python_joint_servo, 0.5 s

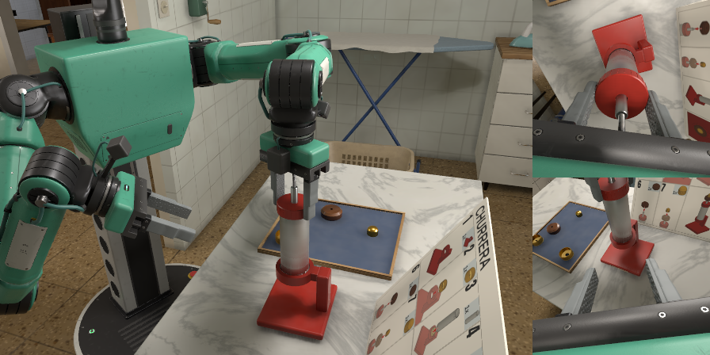R joints 38 25 -6 113 73 -91 159, 613 -178 233, 41 75 -53, 88 -48 0, 59. L joints 100 5 -88 59 -83 97 146, 703 -17 236, 0 0 -100, 100 4 0, 59. Torso joints 567. Base. Camera 1165 -476 633, -67 58 -47, 67 74 -3
right.servo_j([0.668, 0.441, -0.107, 1.966, 1.268, -1.588, 2.780])
right.gripper.move(0.059)
left.servo_j([1.745, 0.096, -1.540, 1.022, -1.449, 1.695, 2.549])
left.gripper.move(0.059)
torso.move(0.567)
base.move(0.000, 0.000, 0.000)

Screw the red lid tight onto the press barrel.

left.servo_j([1.745, 0.097, -1.541, 1.023, -1.446, 1.696, 2.603])
left.gripper.move(0.048)
